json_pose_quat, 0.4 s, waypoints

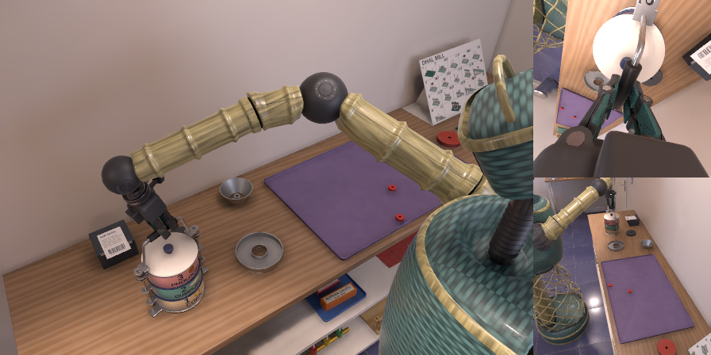R 723 301 278, 3 -29 -96, 99 15 -1, 19. Base. Camera -46 583 1087, 59 -49 -65, -65 -76 -3
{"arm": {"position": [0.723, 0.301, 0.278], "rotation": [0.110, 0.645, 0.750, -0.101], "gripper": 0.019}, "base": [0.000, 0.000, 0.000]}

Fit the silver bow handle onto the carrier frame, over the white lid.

{"arm": {"position": [0.722, 0.299, 0.275], "rotation": [0.111, 0.646, 0.748, -0.099], "gripper": 0.000}}
